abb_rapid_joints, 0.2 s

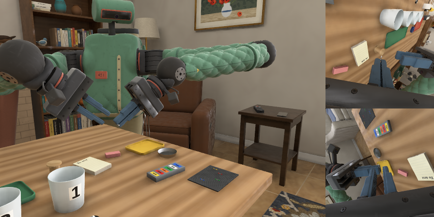R joints 81 16 -72 71 -56 84 -158, 844 143 158, -44 63 -64, 34 -54 -77, 15. L joints 100 60 -103 114 98 -31 -95, 799 178 134, 44 -67 -60, 36 -48 80, 1. Torso joints 507. Camera 1423 307 297, -98 -2 -20, -2 100 0
T_ROB_R: MoveAbsJ [81.2,15.9,-71.8,70.8,-56.1,84.5,-158.5], vmax, fine, tool0;
T_ROB_R: g_MoveTo 15.0;
T_ROB_L: MoveAbsJ [99.6,59.7,-102.9,113.7,97.5,-30.6,-94.7], vmax, fine, tool0;
T_ROB_L: g_MoveTo 1.1;
Set_torso [506.8];

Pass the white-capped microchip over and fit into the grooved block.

T_ROB_R: MoveAbsJ [79.2,14.5,-70.1,69.2,-54.4,84.9,-162.4], vmax, fine, tool0;
T_ROB_L: MoveAbsJ [98.3,59.9,-102.0,113.6,99.0,-28.8,-97.8], vmax, fine, tool0;
T_ROB_L: g_MoveTo 3.2;
